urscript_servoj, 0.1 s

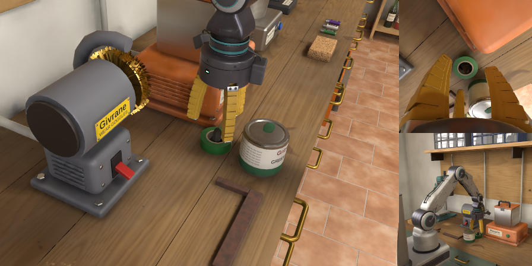R joints 4 42 100 38 -163, 502 -33 53, 0 0 -100, -36 -93 0, 73. Torso joints 541. Camera 323 499 460, 30 -73 -61, -90 -43 7
servoj([0.0765, 0.7397, 1.7384, 0.6634, -2.8524])
rq_move(70)
set_torso([0.541])

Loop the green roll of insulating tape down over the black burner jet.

servoj([0.0747, 0.6580, 1.7040, 0.7817, -2.8507])
rq_move(72)
